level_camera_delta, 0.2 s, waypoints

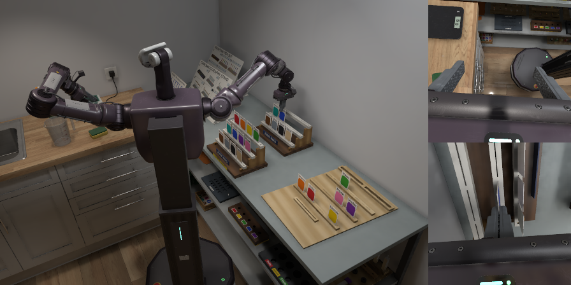R 337 993 1751, -6 100 -3, -89 -6 -46, 0. L -633 803 1555, 58 77 27, 42 0 -91, 110. Base. Camera 1162, -3 57 82, 100 5 0

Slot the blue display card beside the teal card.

R499504499500500500500 L500500500500500500500 B500500500
